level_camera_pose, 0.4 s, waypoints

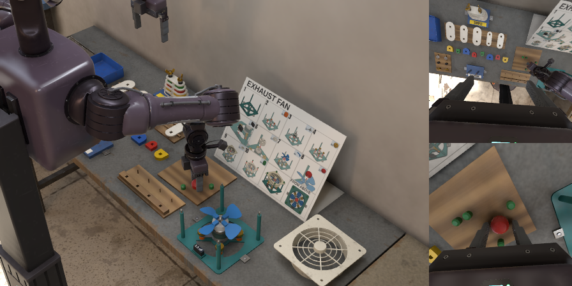R -69 1426 1463, 0 100 0, 31 0 -95, 48. L -203 985 1673, 0 100 0, 73 0 -68, 110. Base. Camera 1452, -1 65 76, 100 1 0
R483856616500600500531500405048 L449746668500600500573500432110 B500500500

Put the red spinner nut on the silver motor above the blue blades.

R483856616500600500531500405025
